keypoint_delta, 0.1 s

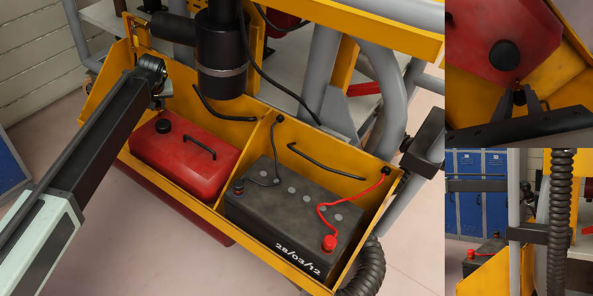R -224 831 993, -9 90 42, -98 0 -21, 25. Camera 1008, 0 72 69, 100 0 0

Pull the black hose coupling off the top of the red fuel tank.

R501491500476500496524500506
